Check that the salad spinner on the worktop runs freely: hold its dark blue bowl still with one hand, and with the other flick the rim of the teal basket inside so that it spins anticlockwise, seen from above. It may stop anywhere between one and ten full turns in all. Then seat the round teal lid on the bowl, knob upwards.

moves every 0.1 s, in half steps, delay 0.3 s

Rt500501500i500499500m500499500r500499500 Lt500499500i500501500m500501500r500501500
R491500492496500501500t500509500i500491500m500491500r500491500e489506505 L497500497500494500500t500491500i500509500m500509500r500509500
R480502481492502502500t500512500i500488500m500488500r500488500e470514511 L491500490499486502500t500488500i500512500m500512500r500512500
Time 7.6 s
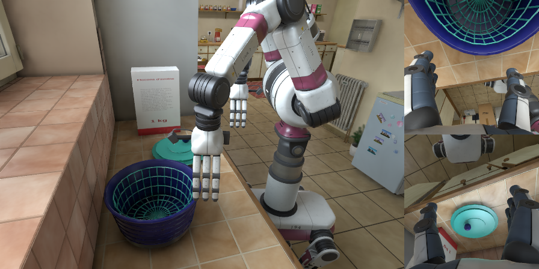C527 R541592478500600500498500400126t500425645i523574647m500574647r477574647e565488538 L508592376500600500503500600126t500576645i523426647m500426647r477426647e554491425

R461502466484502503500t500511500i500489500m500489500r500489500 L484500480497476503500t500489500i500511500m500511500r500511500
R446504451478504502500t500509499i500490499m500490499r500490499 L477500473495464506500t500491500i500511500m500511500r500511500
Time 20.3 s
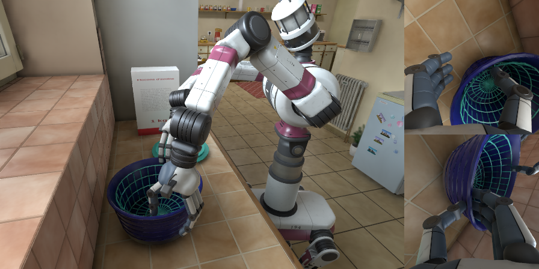C527 R478605413487567427488426434003t500482643i523506646m500502644r477506646e523552524 L487606353480596481407487535070t500545645i523457646m500457647r477457646e535509421

L545506518502488501500e544462479
L627512548506468507500e575432505
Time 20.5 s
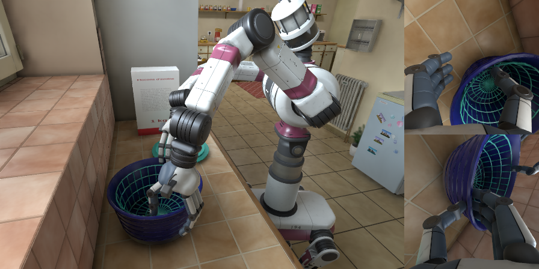C527 R478605413487567427488426434003t500482643i523506646m500502644r477506646e523552524 L487606353480596481407487535070t500545645i523457646m500457646r477457646e537507418

Ri500490496r500490495 L654512619508462506500e589418559
L609500718505476503500
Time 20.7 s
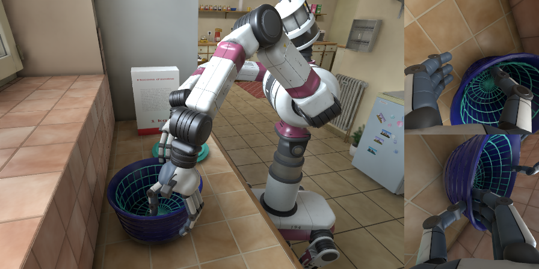C527 R478606413487567427488426434003t500482643i523506646m500502644r477506646e523552524 L488606353480596481407487534071t500545645i523457646m500457647r477457646e543502413

L528476748501488498500t500497500
R497500503 L424424650503484497500e512516686
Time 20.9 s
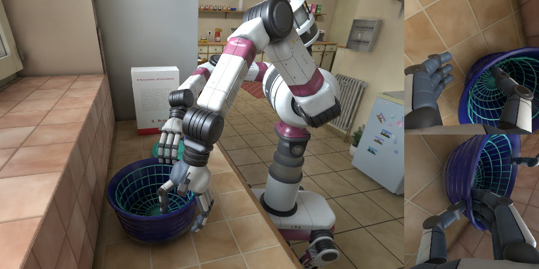C527 R478605413487567427488426434003t500482643i523506646m500502644r477506646e523552524 L498607357479596481405484525072t500546645i523457646m500457646r477457646e548498414

L342380537509476502500e470536580
R498500494 L360398485507480502500t500500501e464524504
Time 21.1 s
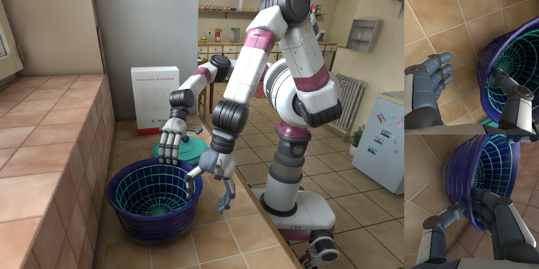C527 R478605412487567427488426434003t500482643i523505646m500502644r477505646e522552525 L510607378478596481403480515071t500545645i523457646m500457646r477457646e557490427

L434450488t500501500
hold
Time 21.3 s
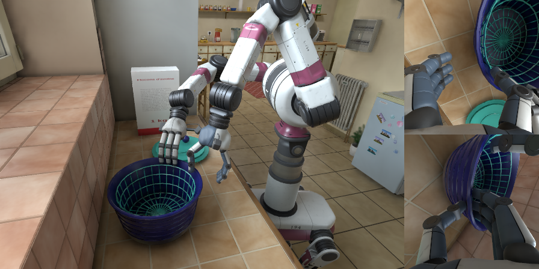C527 R478605413487567427488426434003t500482643i523505646m500502644r477505646e522552524 L505600397479596480402481510070t500544645i523457646m500457646r477457646e559491449

hold
hold
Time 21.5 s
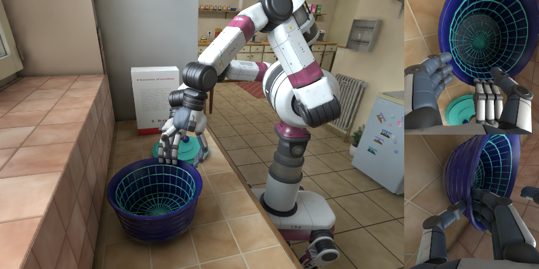C527 R478606413487567427488426434003t500482643i523505646m500502644r477505646e522552525 L489588395480596481402480502070t500544645i523457646m500457646r477457646e555494450

hold
Rt500511497i500490495r500489495 L500500500
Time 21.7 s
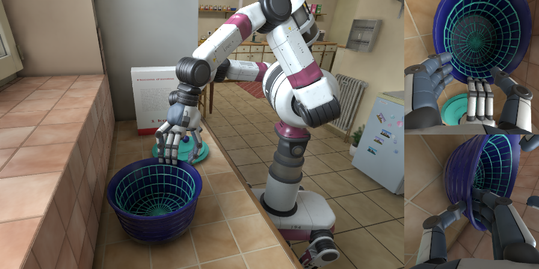C527 R478605413487567427488426434003t500482643i523505646m500502644r477505646e522552524 L487586395480596481402480501070t500545645i523457646m500457646r477457646e554494449

Lt500499500
hold
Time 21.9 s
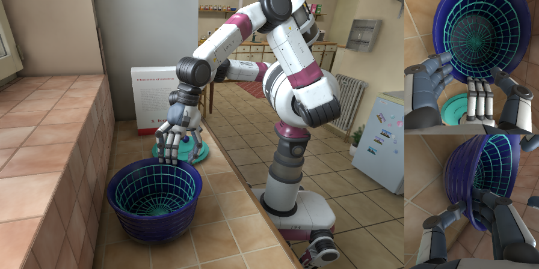C527 R478605413487567427488426434003t500482643i523505646m500502644r477505646e522552524 L487586395480596481402480501071t500545645i523457646m500457646r477457646e554494449

hold
hold
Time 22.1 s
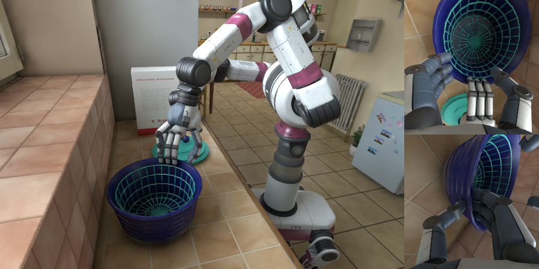C527 R478605413487567427488426434003t500482643i523505646m500502644r477505646e522552524 L487586395480596481402480501071t500545645i523457646m500457646r477457646e555494449

hold
hold
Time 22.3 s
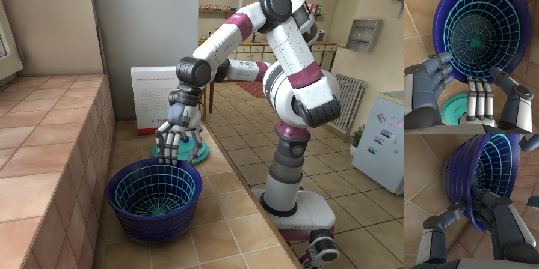C527 R478605413487567427488426434003t500482644i523505646m500502644r477505646e522552524 L487586395480596481402480501070t500545645i523457646m500457646r477457646e555494449

hold
hold
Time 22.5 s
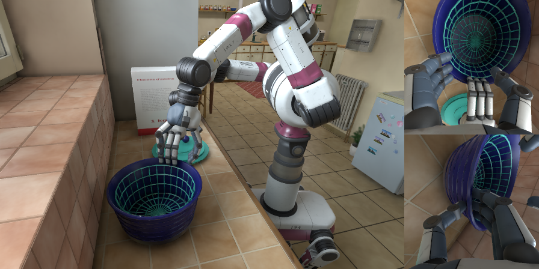C527 R478605412487567427488426434003t500482644i523505646m500502644r477505646e523552524 L487586395480596481402480501070t500545645i523457646m500457646r477457646e555494449

Ri500489494
hold
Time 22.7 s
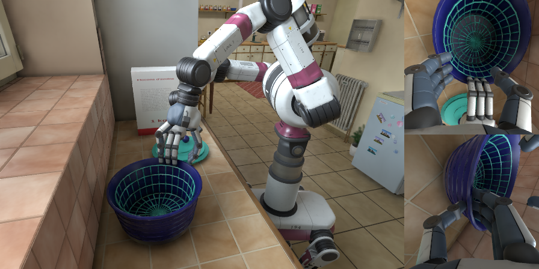C527 R478605412487567427488426434003t500482644i523505646m500502644r477505646e523552524 L487586395480596481402480501070t500545645i523457646m500457646r477457646e554494449

hold
hold
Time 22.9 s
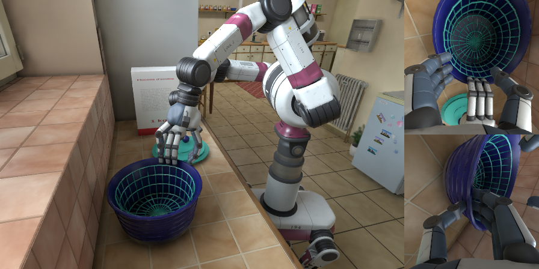C527 R478605412487567427488426434003t500482644i523505646m500502644r477505646e523552524 L487586395480596481402480501070t500545645i523457646m500457646r477457646e554494449

hold
hold
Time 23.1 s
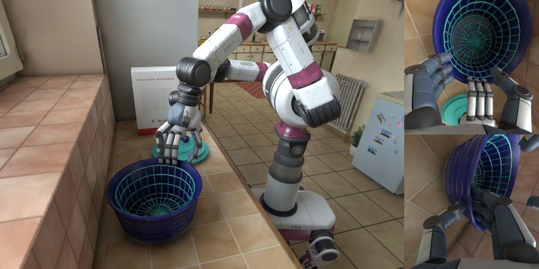C527 R478605412487567427488426434003t500482644i523505646m500502644r477505646e523552524 L487586395480596481402480501070t500545645i523457646m500457646r477457646e554494449

hold
hold
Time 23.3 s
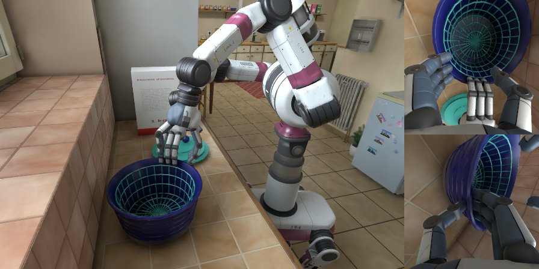C527 R478605412487567427488426434003t500482644i523505646m500502644r477505646e523552524 L487586395480596481402480501070t500545645i523457646m500457646r477457646e554494449

hold
hold
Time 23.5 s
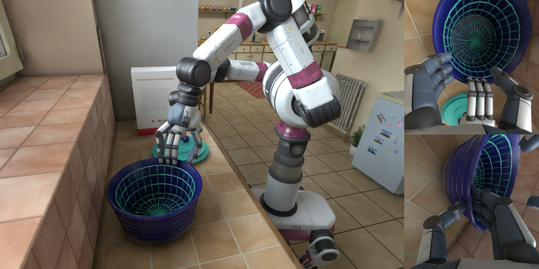C527 R478605412487567427488426434003t500482644i523505646m500502644r477505646e523552524 L487586395480596481402480501070t500545645i523457646m500457646r477457646e554494449

hold
hold
